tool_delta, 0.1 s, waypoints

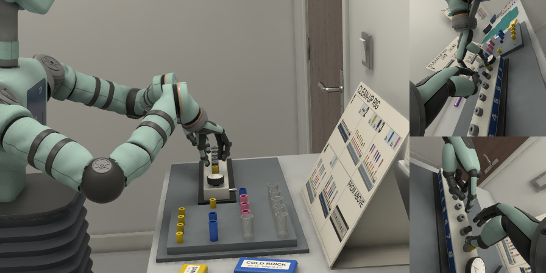R -11 482 1591, 6 100 5, 77 -7 64, 33, tips 13 17 104, 20 63 106, 5 63 105. L -45 482 1675, 17 96 -20, -62 26 74, 0, tips 28 -65 80, 24 -87 104, 5 -34 53. Base. Camera 576, -2 26 97, 100 7 0

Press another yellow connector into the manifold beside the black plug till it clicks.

R465433485500500500501t500500500i500501500m500500500 L488520493499500500500t500500500i500496499m500499500 B500500500
